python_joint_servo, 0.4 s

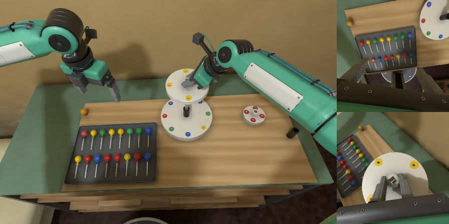R joints 103 32 -101 83 124 -54 -37, 694 -42 262, 11 62 -78, 98 -18 0, 27. L joints 112 44 -91 109 109 -98 66, 519 187 326, 0 0 -100, 0 -100 0, 110. Torso joints 608. Base. Camera 246 -153 763, 51 22 -83, 31 -95 -7
right.servo_j([1.798, 0.552, -1.770, 1.453, 2.162, -0.935, -0.652])
right.gripper.move(0.027)
left.servo_j([1.949, 0.770, -1.589, 1.907, 1.908, -1.709, 1.158])
left.gripper.move(0.110)
torso.move(0.608)
base.move(0.000, 0.000, 0.000)

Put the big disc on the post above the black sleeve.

right.servo_j([1.781, 0.556, -1.771, 1.460, 2.150, -0.922, -0.654])
right.gripper.move(0.000)
